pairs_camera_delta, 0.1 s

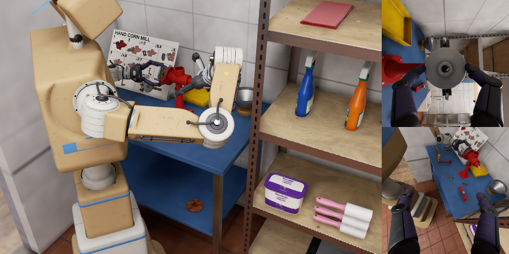R -1 -134 1393, -41 15 90, 80 -41 44, 126, tips 0 -74 146, 0 74 147. L -140 -253 1947, 100 2 -7, -2 -81 -58, 79, tips 0 48 146, 0 -48 146. Base. Camera 1104, -2 -82 -57

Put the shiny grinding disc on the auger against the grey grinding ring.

R: position x=+0 y=+0 z=+0 | L: position x=+1 y=+0 z=-1 rotation rx=+0.1 ry=-0.1 rz=+0.0 grip=-15 thumb thumb_x=+0 thumb_y=-18 thumb_z=-2 index index_x=+0 index_y=+28 index_z=-4 | base forward=+0 left=+0 turn_left=+0.0
